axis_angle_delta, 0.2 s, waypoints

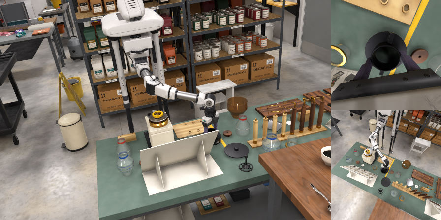R 787 309 70, -1 -1 -100, -50 87 0, 77. Base. Camera 2274 -205 1117, -87 14 -48, 23 97 -12

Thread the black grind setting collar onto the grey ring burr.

position: -0.1 -0.6 3.0; rotation: 0.12 -0.07 0.99 3.6; gripper: 6.7
base: 0.0 0.0 0.0
